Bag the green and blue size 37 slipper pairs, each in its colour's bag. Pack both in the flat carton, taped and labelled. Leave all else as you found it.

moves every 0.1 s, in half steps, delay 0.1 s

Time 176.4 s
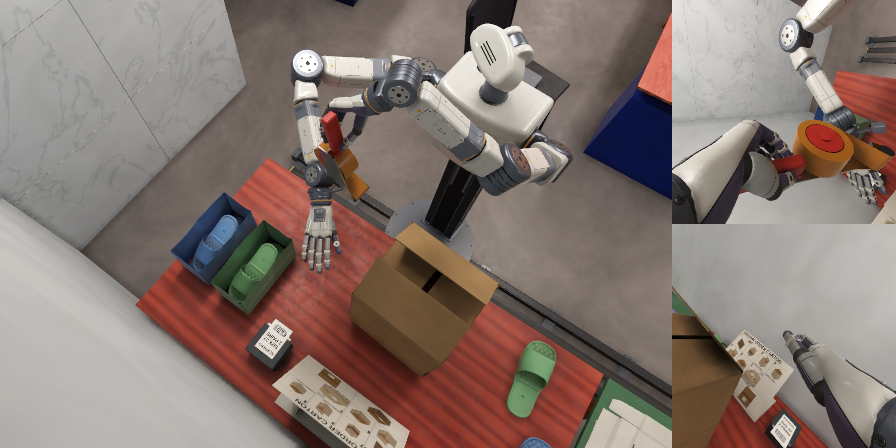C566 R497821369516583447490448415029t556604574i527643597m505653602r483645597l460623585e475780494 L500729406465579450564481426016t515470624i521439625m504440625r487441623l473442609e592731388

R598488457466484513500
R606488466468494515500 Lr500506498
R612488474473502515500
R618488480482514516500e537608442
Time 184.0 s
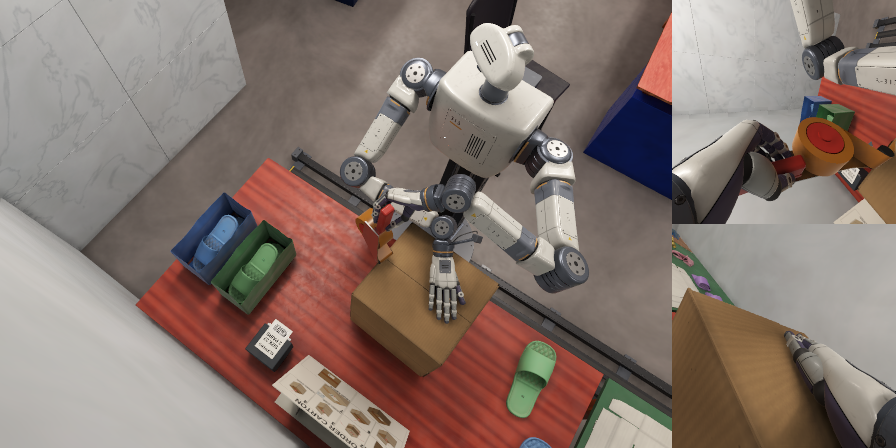C566 R581856347499590457498457410031t554605574i527646594m504655601r482646596l460623585e515828441 L534784376445572457565505424017t511471624i522440625m504440625r488441622l472442609e642778341

Rt503498501i501503495 L575504440525500529500e637558505
Rt501499501i500499501r500497503 L548502461516500518500e594530508
Rt502499501i500497505m500494507 Lt501466486i498515494r501511495e542512506
Ri500496506r500497503l500500501 L499498498501500502500
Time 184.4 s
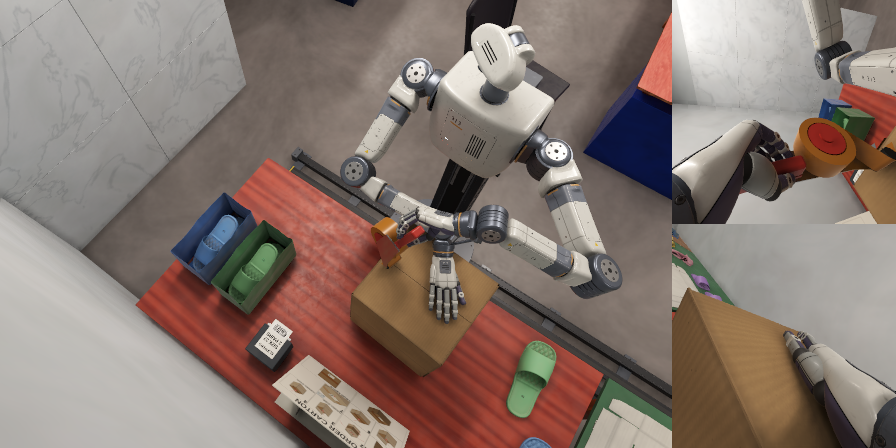C566 R581856347499590457498457410032t555604574i527647593m504655601r482646596l460623585e515828441 L545785368436568465563522426017t511472624i522441625m504440625r488441622l472441609e661786342

Ri500497504
Rm500495506r501497504 Lt502466486
Rt502499501 L502498499501500502500
Rm500495505l500499501
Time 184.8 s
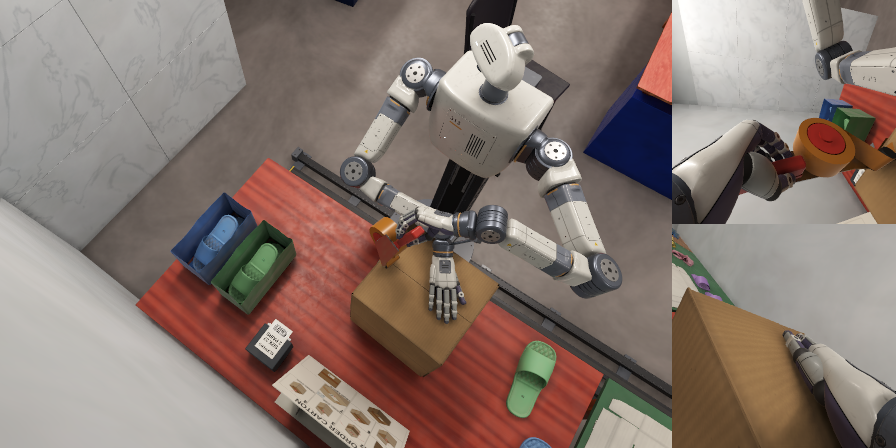C566 R581856347499590457498457410031t556604574i527645595m504655601r482646597l460623585e515828441 L544785369436568465564522426017t512472624i522441625m504440625r487441622l472442609e661786342

Ri499498502m500495506l500500499 Lt503466486e489524499
Rm500495505r500496504l500501499 Le480544499
Ri499498503m500493507l500500499 Le473558500
Rt501499501i500497503m500492507 L500500497501500502500e466558503
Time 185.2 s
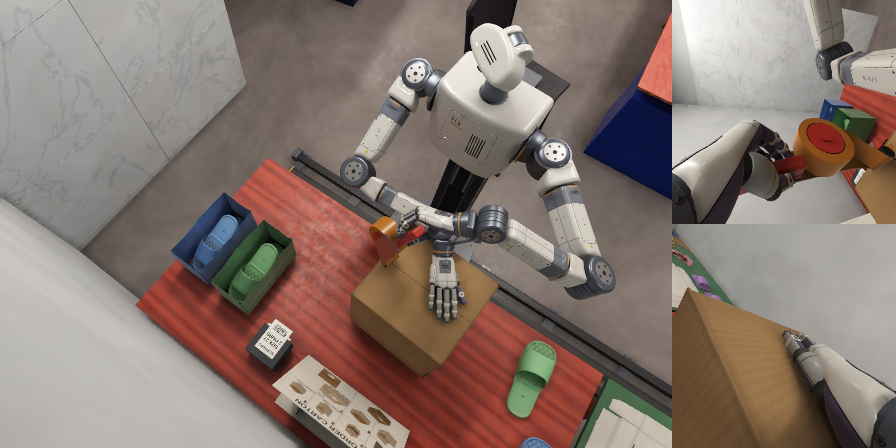C566 R581856347499590457498457410031t557604574i527644596m505654601r482645597l460624584e515828441 L544785369436568465564522426017t513472624i522440625m504440625r487442622l473442609e657792342

Rm499493506l500499501 Le467562505
Ri500499501r500497504 Lt503466486i498516493e464560507
Ri500498502m499492507r500497504 Le467550508
Rt500500501
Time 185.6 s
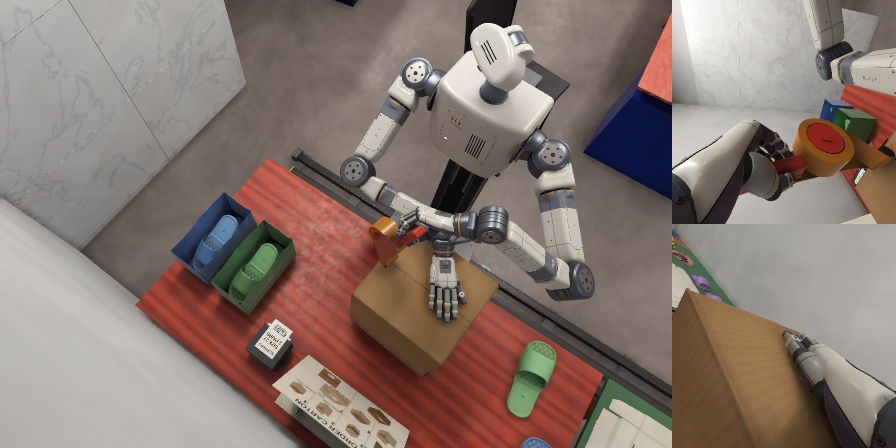C566 R581856347499590456498456410030t557603575i527644596m504653601r482645597l460623585e515828441 L544785369435568466563523426017t513471624i521440625m504440625r487442622l473442609e650804343

Rm500493507
Rm500494506r500497503 Lt504467486i499518493r501511495
Rt501499500i499498503
Rt499500500m500494507
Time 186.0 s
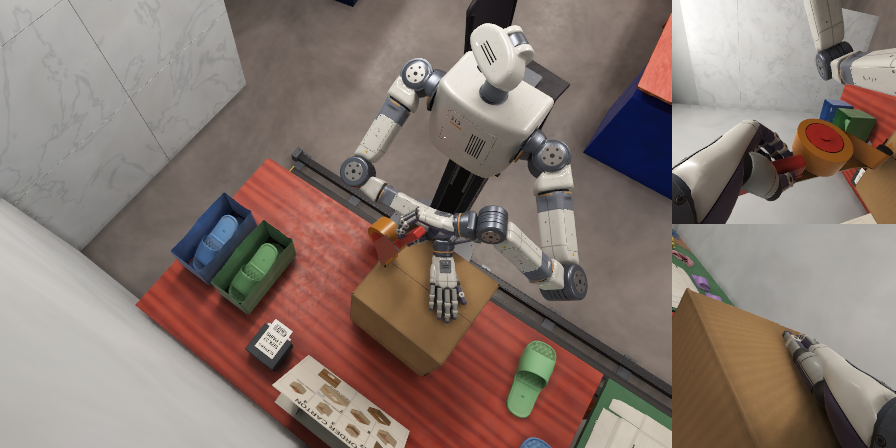C566 R581856347499590456498456410030t556604575i527644596m504653601r482645598l460623585e515828441 L544785369435568465563522426016t514471624i521439626m504440625r487442621l473443609e650805343

Rm500495507
Rm500494507 Le484522506
Ri500498502m500494508 Le465540512
Rt499500501m500494506 Le458552516
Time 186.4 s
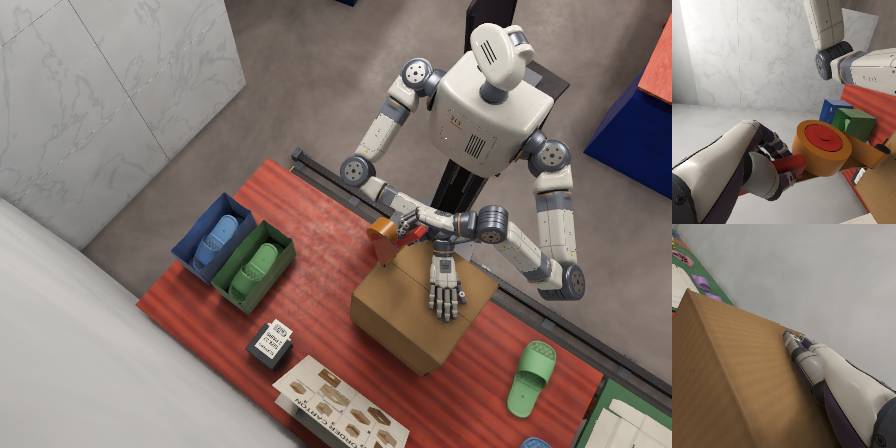C566 R581856347499590456498456410030t556604574i526644597m504653602r482645598l460623585e515828441 L544785369435568465563522426016t514470624i520439626m504440625r487442621l473443609e647809344

Le455552518
Rt498500501m500490510r501497503 L500506497503494500500e463544519
Rt499500501i500498502m500495505 L500520497506484500500e483534514
Rr501498502 L502532499506476500500
